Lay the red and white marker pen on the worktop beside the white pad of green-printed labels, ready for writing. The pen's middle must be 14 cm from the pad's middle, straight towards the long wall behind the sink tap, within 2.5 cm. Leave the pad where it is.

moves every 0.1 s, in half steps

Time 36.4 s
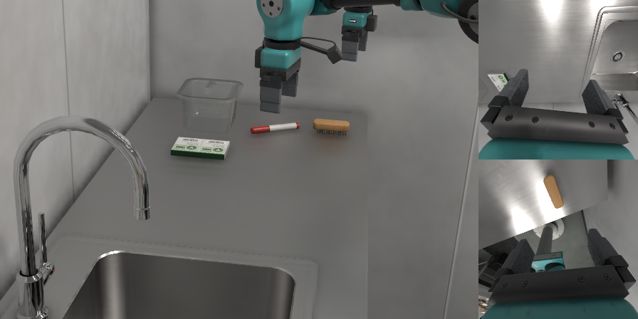C524 R580641740500600500535500594094 L527629616500600501465500406094

hold
R494504501
R486508503
R469516504500494500500
R452526506500484500500
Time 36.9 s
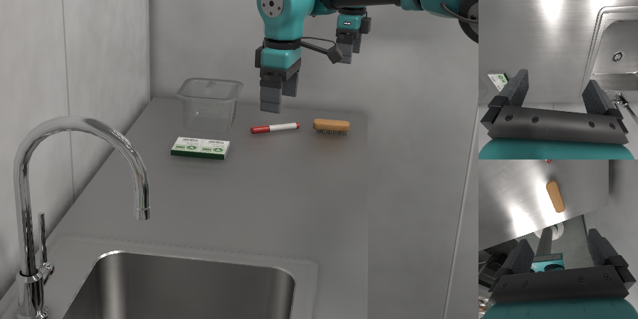C524 R577643741500600500533500594094 L527629616500600501465500406094

R436536510500474500500
R428542512500464500500
R424548513500458500500
R424552513501458502500
R428556512501458502500
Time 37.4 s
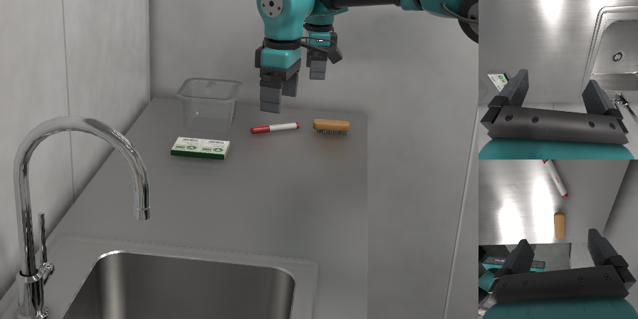C524 R557655744501600500500500600094 L527629616499600501465500406094

R431560510501458502500
R437564509500460500500
R445564510500464500500
R459556507501476502500
R473546504501486502500
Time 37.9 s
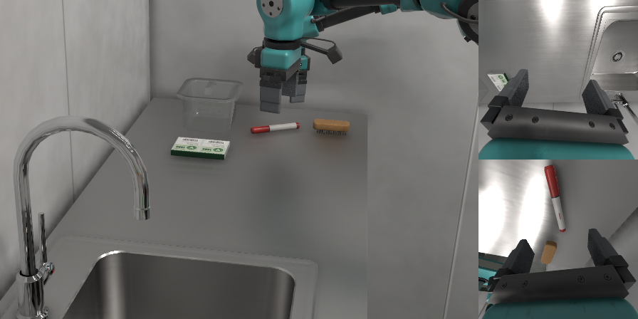C524 R541672747500600500466500594094 L527629616500600501465500406094

R485530501
R492516502
R496506500
hold
hold
hold
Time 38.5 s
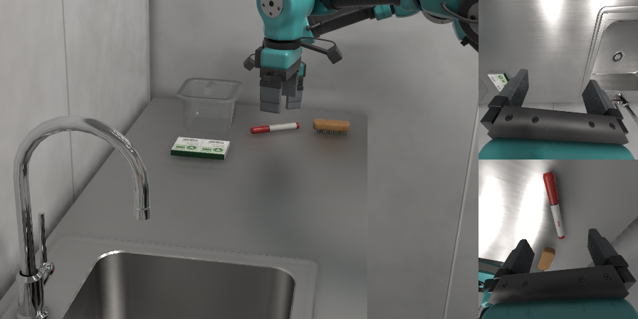C524 R539676747500600500464500593094 L527629616500600501465500406094

R500512500500498500460
R497526499500498500460
R495542498500500500461
R495552498
R495558498
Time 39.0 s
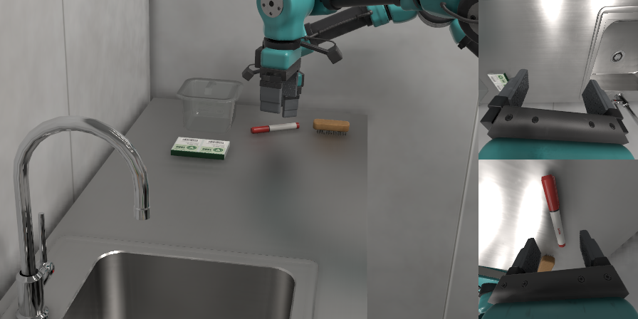C524 R538682747500600500464500593069 L527629616500600501465500406094

R496554500
R498546501
R500536500
R500520500
R500510500
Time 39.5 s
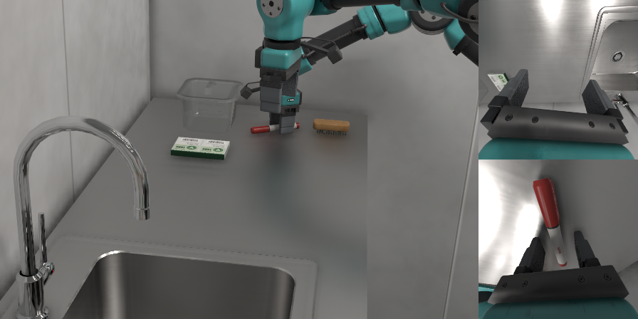C524 R538695746500600500464500593053 L527629616500600501465500406094

hold
hold
hold
R500500500500500500460
R500500500500500500460
R500500500500500500460
